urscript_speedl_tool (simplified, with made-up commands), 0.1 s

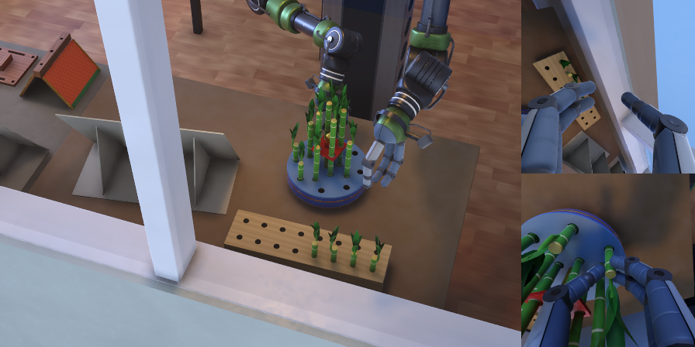R 166 1482 1419, 15 98 -13, 69 -1 72, 5, tips 0 -12 145, 12 11 146, -12 11 147. L 210 1214 1016, -28 84 -47, -61 -53 -59, 34, tips 0 26 145, 12 -24 146, -12 -25 147. Base. Camera 1602, -1 76 65, 100 2 0

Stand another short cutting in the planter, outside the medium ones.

right: speedl(in_tool([0.000, 0.000, 0.000, 0.00, 0.00, 0.00]), a=5)
right: rq_move(250)
right: set_thumb([0.000, 0.000, 0.000])
right: set_index([0.000, 0.000, 0.000])
right: set_middle([0.000, 0.000, 0.000])
left: speedl(in_tool([0.000, 0.000, 0.000, 0.00, 0.00, 0.00]), a=5)
left: rq_move(187)
left: set_thumb([0.000, 0.000, 0.000])
left: set_index([0.000, 0.000, 0.000])
left: set_middle([0.000, 0.000, 0.000])
set_base([0.000, 0.000, 0.00])
